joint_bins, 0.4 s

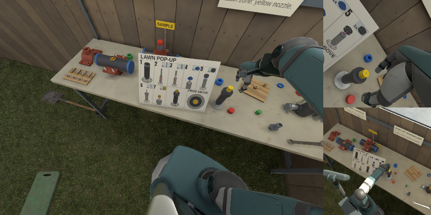R joints -12 -11 119 39 -16, 466 91 257, -2 -17 -98, 91 41 -9, 34, tips 15 13 124, 15 81 126, 6 43 74. Torso joints 545. Base. Camera -5 207 658, 41 25 -88, 53 -85 0

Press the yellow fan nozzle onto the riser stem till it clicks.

done
